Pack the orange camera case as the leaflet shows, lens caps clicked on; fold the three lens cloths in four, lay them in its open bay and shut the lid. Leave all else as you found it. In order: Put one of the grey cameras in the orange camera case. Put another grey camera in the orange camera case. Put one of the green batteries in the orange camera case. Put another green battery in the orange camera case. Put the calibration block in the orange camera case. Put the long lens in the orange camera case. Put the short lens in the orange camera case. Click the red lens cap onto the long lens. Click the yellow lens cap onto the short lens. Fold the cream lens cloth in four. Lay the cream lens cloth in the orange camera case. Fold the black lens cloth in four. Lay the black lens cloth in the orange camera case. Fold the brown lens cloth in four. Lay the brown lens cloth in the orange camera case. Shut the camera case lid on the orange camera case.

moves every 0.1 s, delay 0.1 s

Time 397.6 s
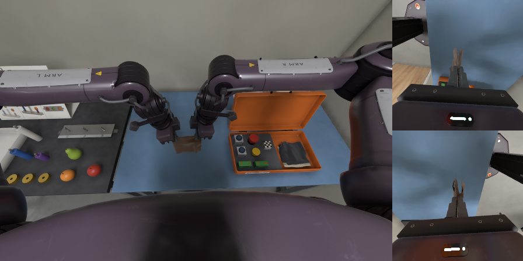C559 R501627318480598497513500401003e589545308 L481628315522598503487500599003e400542292 E497558

B511454448
B512448441
B512444436
B512442434
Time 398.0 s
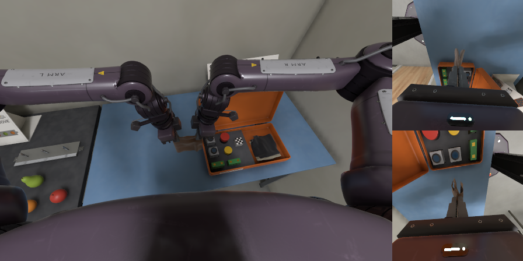C559 R500628317479598497513499401003e585545305 L480628314521598502487500599003e397542290 E497558

B512444435
B511448440
B510454447
B509463457
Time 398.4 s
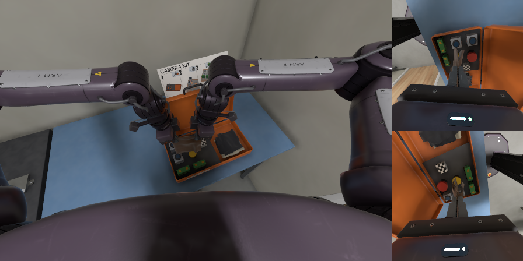C559 R499628317479598497513500401003e584545306 L479627314520598502487500599003e396542290 E497558

B506473469
B504484482
hold
hold
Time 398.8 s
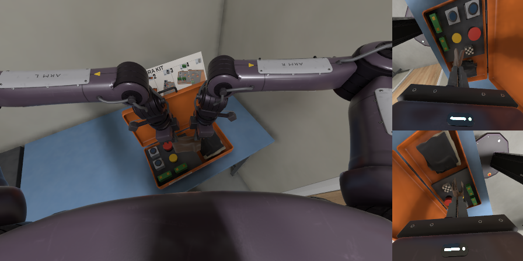C559 R498628317479598497513500401003e582545306 L478627314520598503487500599003e393542289 E497558

hold
hold
hold
hold
